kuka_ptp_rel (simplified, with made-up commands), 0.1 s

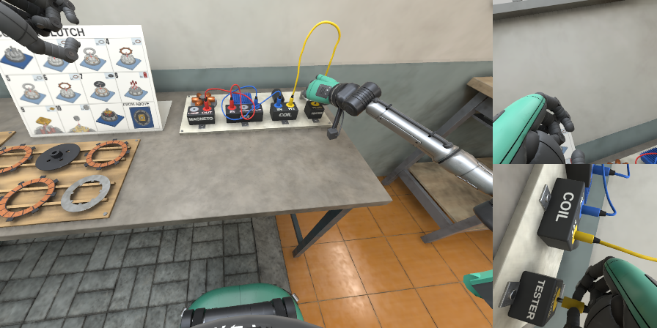R joints 55 55 -47 91 33 -32 -31, 703 -327 77, 74 -46 -50, 56 83 6, 2, tips 18 34 106, 19 57 108, 7 46 63, -10 43 56, -22 41 51. L joints 36 38 12 128 57 -69 28, 525 229 310, 55 -51 -66, -78 -2 -63, 14, tips 17 -26 106, 17 -67 108, 7 -43 74, -10 -40 66, -21 -39 59. Torso joints 221. Base. Head -6 42. Camera 147 -8 405, 63 -8 -77, -10 -99 2

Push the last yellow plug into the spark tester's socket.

R: PTP_REL {A1 -0.56, A2 0.18, A3 0.28, A4 0.20, A5 -0.14, A6 0.47, A7 0.54}
R: GRIP(0.0)
R: SET_thumb({thumb_x 0.1, thumb_y 1.0, thumb_z -0.9})
R: SET_index({index_x 0.4, index_y -0.9, index_z -1.9})
L: PTP_REL {A1 0.02, A2 0.01, A3 -0.02, A4 0.07, A5 -0.03, A6 -0.03, A7 0.06}
L: GRIP(14.4)
